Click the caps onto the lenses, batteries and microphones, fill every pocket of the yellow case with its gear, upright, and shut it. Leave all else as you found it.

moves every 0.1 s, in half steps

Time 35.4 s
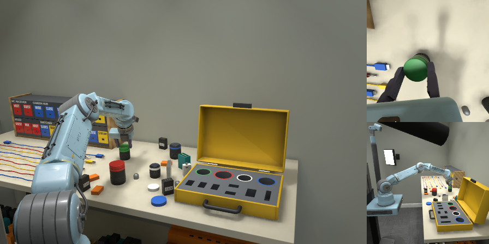C515 R433620576501593536599503489048e417555480

R500508500
R501500502496500497510
R501498502
hold
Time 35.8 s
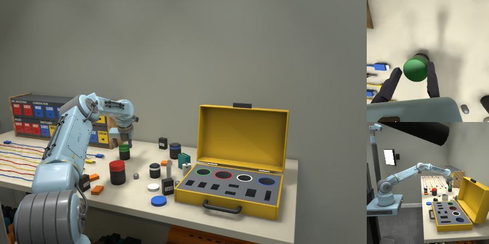C515 R433620576502594534599502489058e417555480

hold
hold
R504498498
R505494497
R504476500
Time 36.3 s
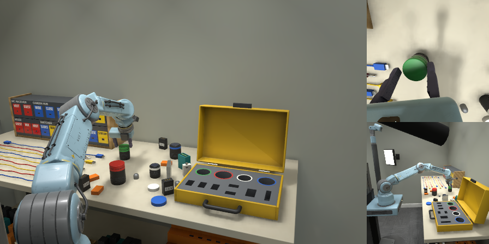C515 R434619576503594534599501489058e417555480

R504460505504502498497
R518464516522506494500
R533476529540510492497e472470482
R542486533550512490500e465480487
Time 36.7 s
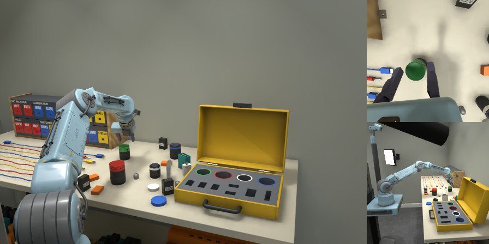C515 R438612579507588548599500485053e414550478

R543494535551512487500e472492491
R541496532550512488500e487496495
R533498522535510490500e500498500
R522500514523506493500e513494500
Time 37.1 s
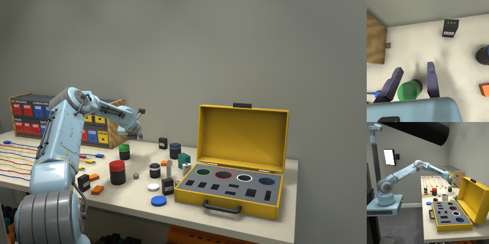C515 R446611585519567572597499476053e411549477

R517502512518504496497e527490501
R518504511518506496500e545486501
R516504510518506496500e566482500
R516502510515504495500e580484500
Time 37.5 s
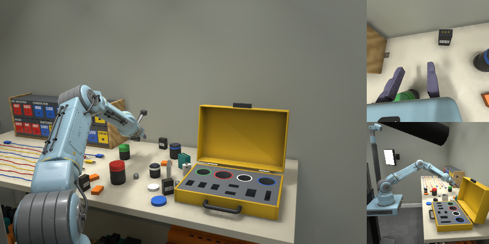C515 R449612587523557579596499473050e420546477

R516498510517504494500e580492500
R532498521522510494500
R556500540528516494500
R565504545520518495500
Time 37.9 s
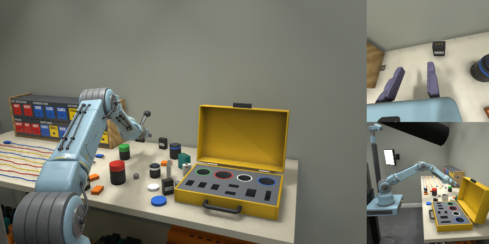C515 R457611593532541585594500465050e434550479

R556506535508518498500
R540502528503514501500e505550515
R537506527498512501500e526552514
R540508525496512502500e542556514
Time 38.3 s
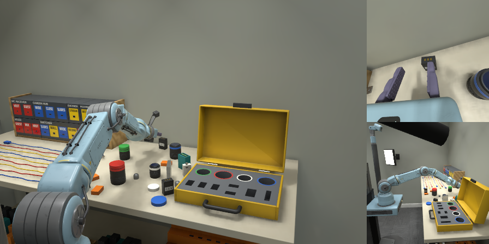C515 R468612599542539582589501454050e437562483

R535508528498512501500e544570513
R535506523498510501500
R523504511498506501500
hold
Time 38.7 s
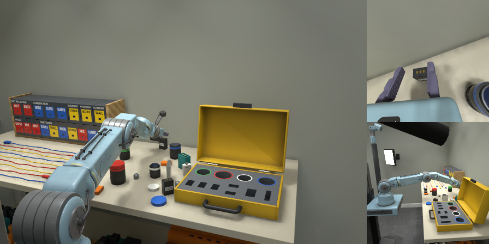C515 R475614604548541578585501447050e444575485

hold
R500502500
hold
hold
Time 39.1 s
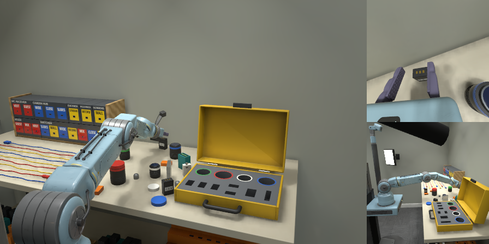C515 R475614604548541578585501447050e444575485

hold
R500512500
R503524501499500498500
R501530502
R500528500
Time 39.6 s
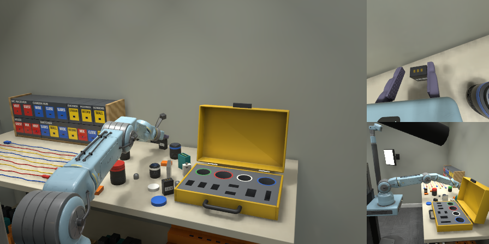C515 R475617604548541578585500447050e444578485

R496524500
R495520503
hold
hold
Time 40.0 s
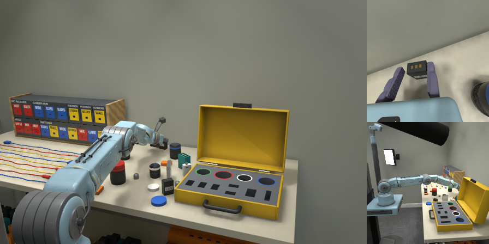C515 R475622604548541578585500447050e443581486

hold
R500500500500500500460
R500502500500500500460
R500500500500500500460
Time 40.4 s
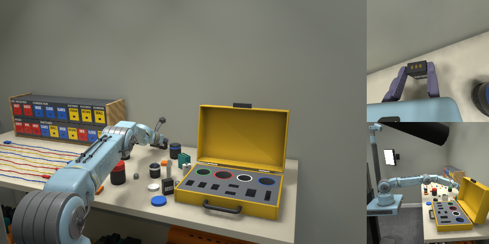C515 R475622604548540578585500447038e443581486

R500500500500500500462
hold
hold
hold
hold
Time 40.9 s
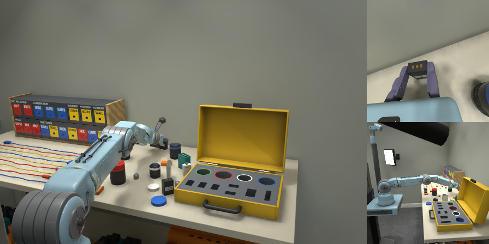C515 R475622604548540578585500447037e443581486

R498480496
R494462492
R488464488500494500500
R488488484500488500500
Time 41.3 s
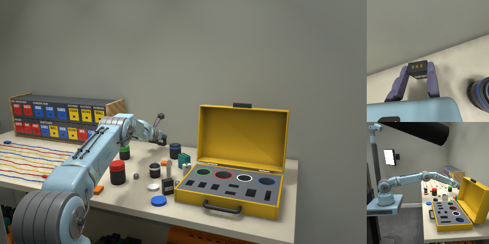C515 R473616602546540579586500450037e442573485

R489496481500486500500
R488496479501486502500
R490496478498488501500
R492498479498488501500
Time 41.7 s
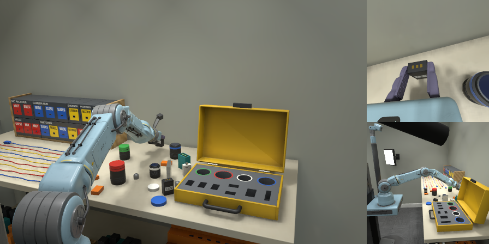C515 R470615598538541583591500459037e439562483

R491500480498486501500e520464486
R488500479500486500500e534466484
R482500475500482500500
R478498466501476502500
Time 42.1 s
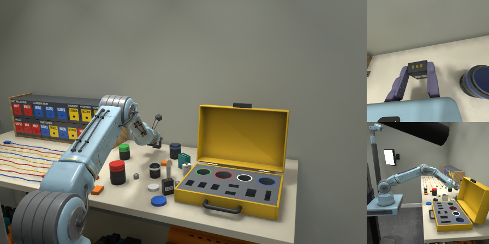C515 R467616593527541587596500470037e447554479

R471498456501470502500
R467498454500470500500
R466498452500468500500
R460504443498458501500
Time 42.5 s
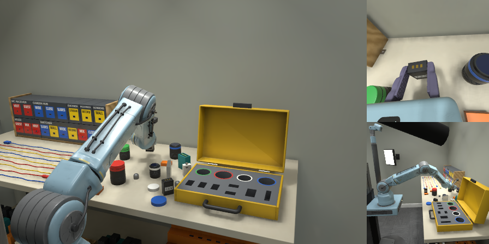C515 R459615582506541591600500494037e464547472

R455506433499450503500
R464516446501464502500
R482526471502484499500
R490526489e523526498
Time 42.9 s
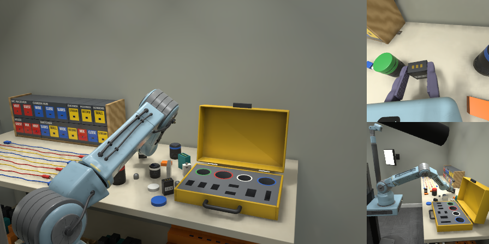C515 R453619573486541590599500515037e481549464

Re513514499
hold
hold
hold
R502504499
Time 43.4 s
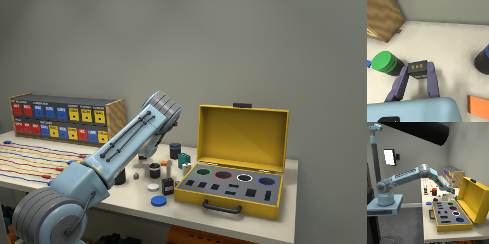C515 R453619572486541590599500515037e483551464

R502508499
R500512500501500502500
R500510500
R500510500
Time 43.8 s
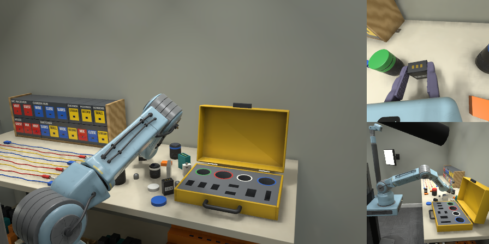C515 R453621572486540591599501515037e484553464

R500500500
hold
hold
hold
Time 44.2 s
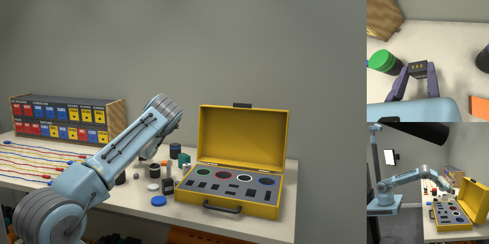C515 R453621572486540590599501515037e484553464

hold
hold
R500500500500500500510
hold
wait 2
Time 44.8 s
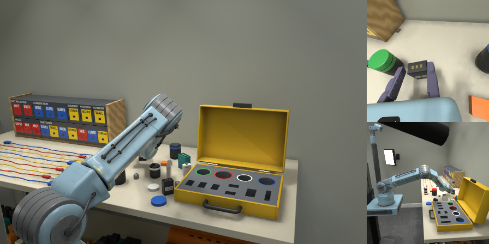C515 R453621572486540590599501515047e484553464

hold
R503498501
R504490500
R503472501
R509462496496502500504
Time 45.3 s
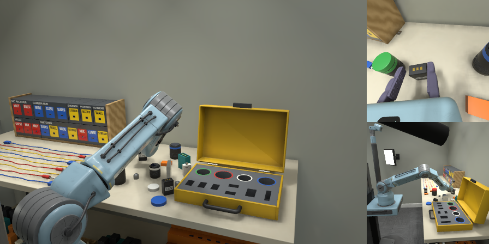C515 R454617572486541590599501515047e484551463

R534470482479512499500
R559488470465520496508
R564500466462520498500
R564512466462520500500
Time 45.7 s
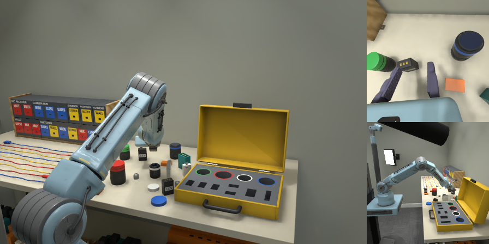C515 R465616566497561579600502502056e473536461

R564516466462520500500
R559514466465520501500
R557516467463520502500e421490524
R554518468463520502500
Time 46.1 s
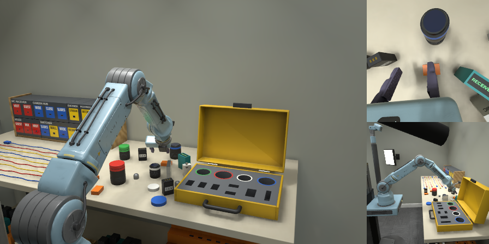C515 R478620559507580559599501487056e458531464

R538520478472516502500
R529528482483510501500
R515522491492504502500
hold
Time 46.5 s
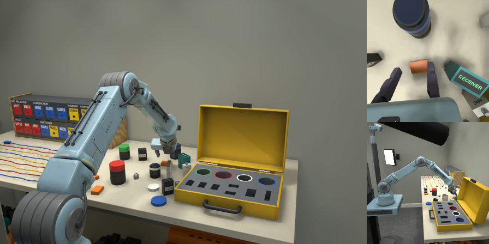C515 R483624556509587549598501481056e453534468

hold
hold
R500502500
hold
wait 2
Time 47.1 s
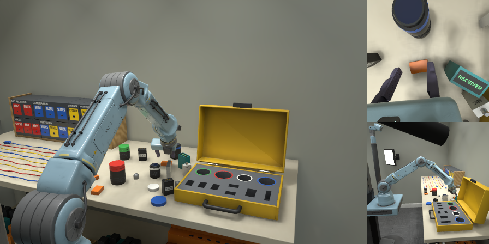C515 R483624556509587549598501481056e453535468

R502512499500502500500
R502522499
R502528499
R502528499
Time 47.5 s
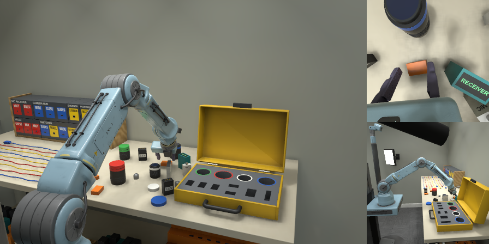C515 R484628556509587549598501480056e454537469

R498524501
R494518501
R494510501
R498504501
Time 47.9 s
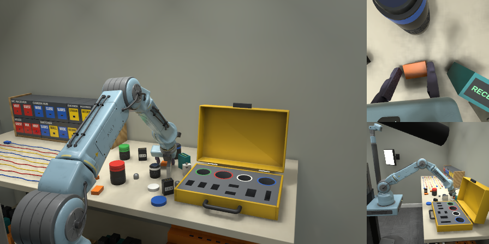C515 R483632556509587549598501480056e454539471

hold
R500500500502502499460
R500500500500502500460
R500500500500500500460
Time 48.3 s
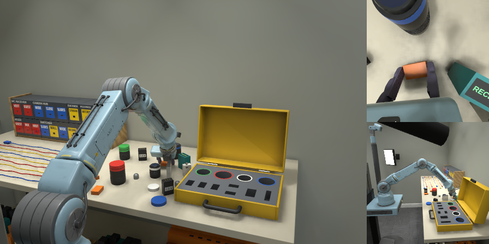C515 R483632556510586549598501479045e454539471

R500500500500500500460
R502500499500500500490
R500500500500500500490
R500500500500500500490
hold
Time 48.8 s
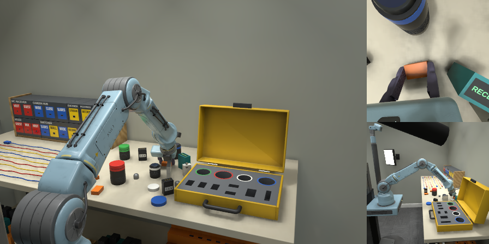C515 R483632556510586550598501479044e454539471

hold
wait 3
R498482501
R493462503500498500500
R467450515500488500500
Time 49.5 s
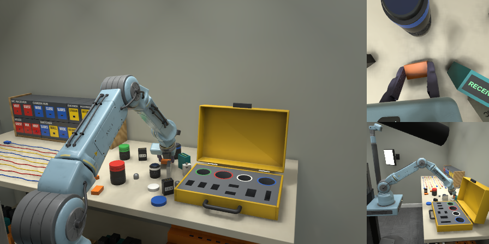C515 R482628556509586550598501480044e453537470

R441450530499478498500
R421450539499472498500
R414452542500472500500
R416458542501472502500
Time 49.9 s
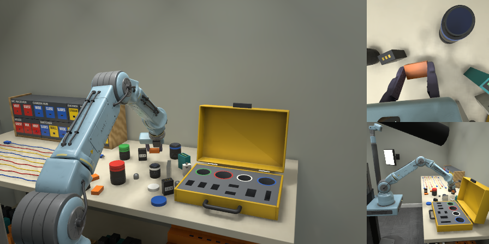C515 R467617563501586550600500498044e446534470

R424466536500474500500
R447488525500480500500
R469508514500488500500
R488512508
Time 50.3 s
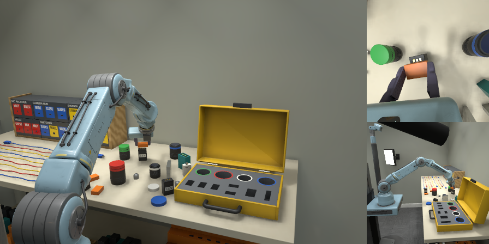C515 R455614569493586550599500513044e443536471

hold
hold
hold
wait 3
R499502503
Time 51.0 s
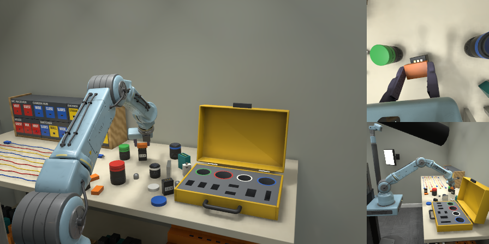C515 R455614569493586550599500514044e443537472

R498504505
R497506508
R497506508500498500500
R499506507
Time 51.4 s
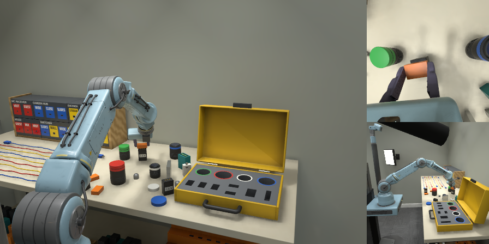C515 R454615571493586550599500514044e442538473

R500506509
R498506510
R497506508
R498508505e507508501
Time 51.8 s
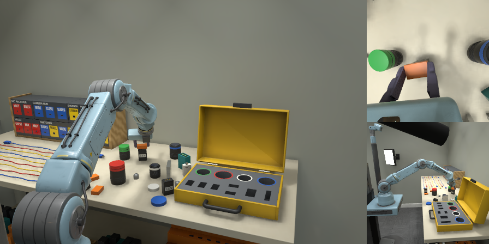C515 R454617573492586550599500514044e442541474

R501510502
R502510499
R499510498
R500510500
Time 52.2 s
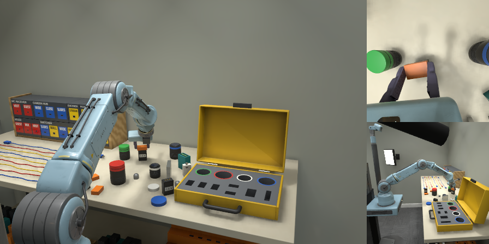C515 R454619573492586550599500514044e444542474

R501510502
R500508500
R500504500
hold
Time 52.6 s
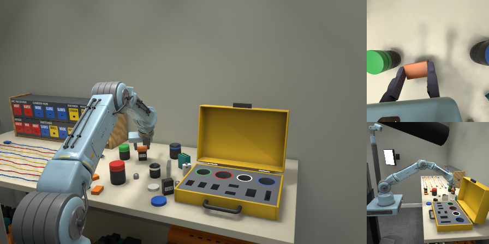C515 R454620573492586550599501514044e444543475

hold
R500512500
R500522500
R500530500499500498500
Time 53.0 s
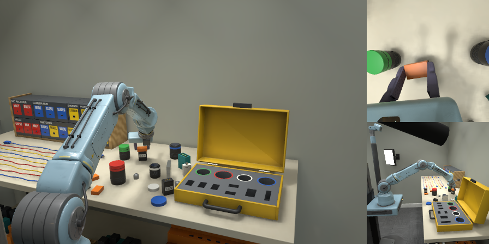C515 R454620573492586551599501514044e444543475

R500538500
R500538500
R500538500
hold
hold
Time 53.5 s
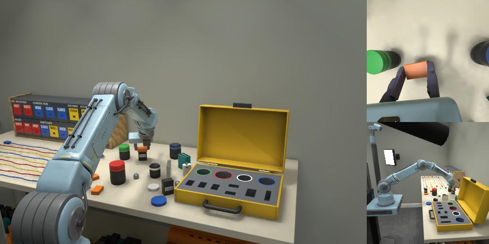C515 R454620573491585552599501515044e445543475

R500528500
R500518500
R500508500
R500500500496500497510
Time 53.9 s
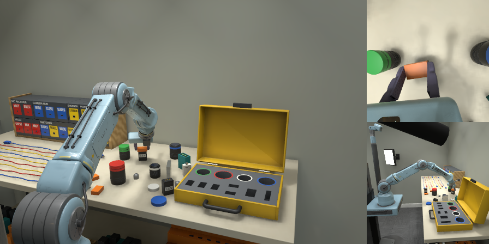C515 R454620573492586551599501514044e444543475

R500498500
hold
hold
hold
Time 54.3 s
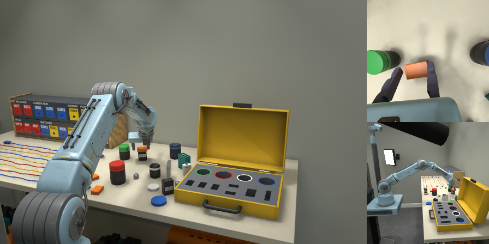C515 R454620573493586550599500515054e444543475

R502498499
R504494500
R504476500
R500460496499496498495
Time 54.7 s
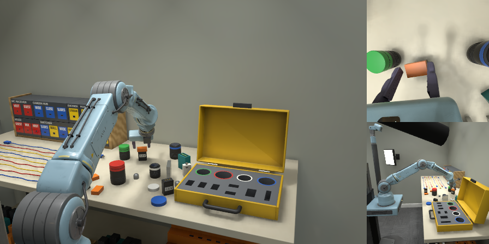C515 R454617573493586550599500515054e444542474

R493466477494478496500
R491488458486458493488
R491504442482444491500
R487516435480438490493
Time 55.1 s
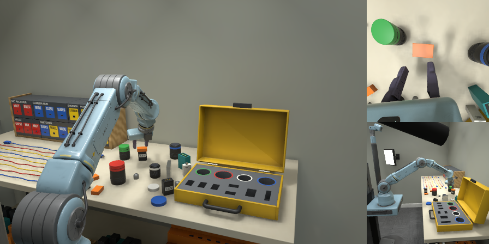C515 R453614565485590540591497541042e447536471

R488520431479434488500
R489522430479434488497
R488520431482434486500
R490520432485432483500
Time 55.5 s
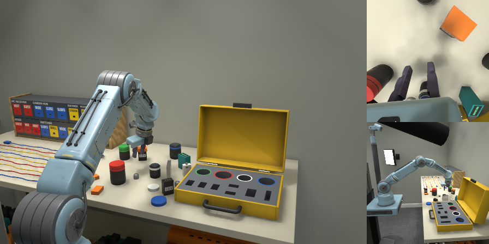C515 R450618548481597516556497583033e450534468

R492518431488432479500e501478484
R493520433492432477500
R494518435494434478500
R494518439492438479500
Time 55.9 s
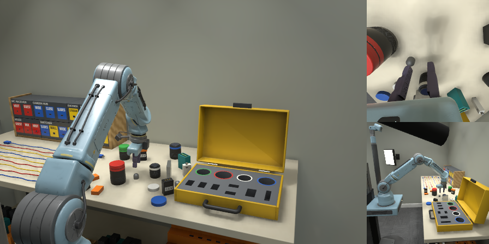C515 R448622534492600504508497600033e450528464

R495512452494450483500
R496510464496464486500
R498504481497480493500
R499502494
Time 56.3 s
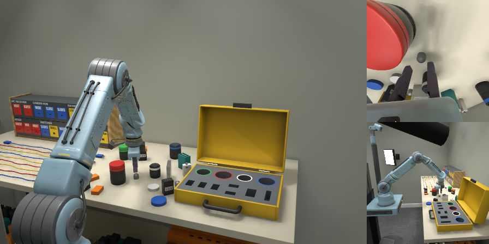C515 R448624528500600501485499599033e447525462

R500502500
hold
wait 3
R500514500
R500526500501500502500
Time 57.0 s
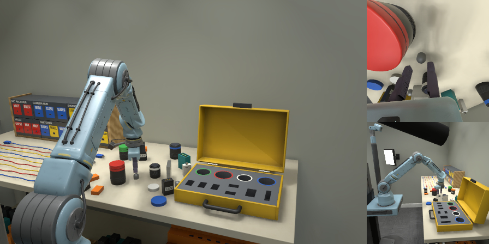C515 R448625528500600500485500599033e447525463

R500532500
R500530500
R500526496
R501522493
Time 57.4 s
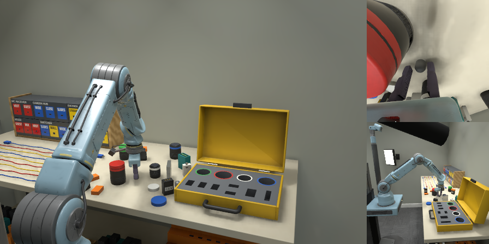C515 R448632527499600501485499599033e447528465

hold
hold
R500500500
R500500500500500500467
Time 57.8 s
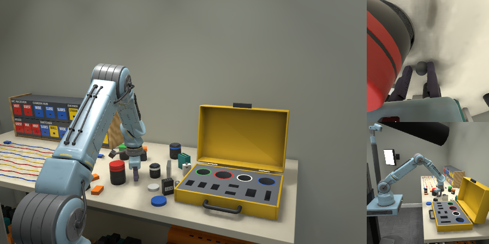C515 R448633527499600501485499599033e448529465

hold
hold
hold
hold
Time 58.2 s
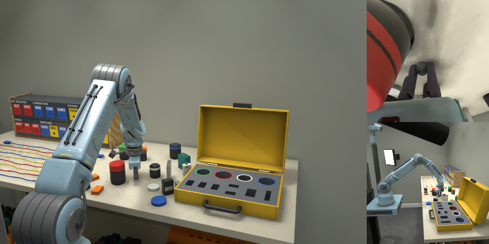C515 R448633527499600501485499599021e448529465

hold
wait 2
R500480500
R503458501
R519438502500494500500
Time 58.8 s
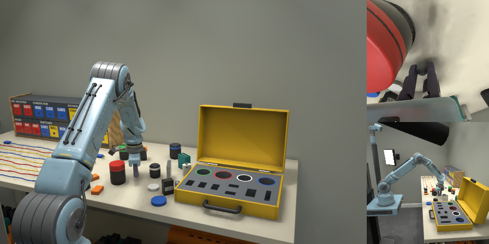C515 R448629527499600501485499599021e447526464

R540432506500488500500
R570438509500482500500
R593452510500480500500
R608466509500484500500
